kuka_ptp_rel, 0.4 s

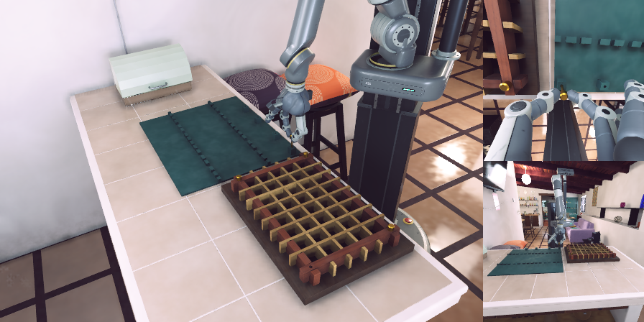R joints 51 24 16 138 -37 24 110, 333 -227 87, -4 -6 -100, -54 -84 7, 11, tips 0 -18 176, 30 113 167, 0 16 178, -30 113 166. Torso joints 862. Base. Camera 1379 244 794, -68 -45 -58, -51 86 -6

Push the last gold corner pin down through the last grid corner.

PTP_REL {A1 1.75, A2 -6.90, A3 6.39, A4 -2.44, A5 6.56, A6 10.65, A7 -8.02}
GRIP(0.0)
SET_index({index_x 0.0, index_y -10.0, index_z 5.8})
SET_ring({ring_x 0.0, ring_y -3.1, ring_z 1.9})
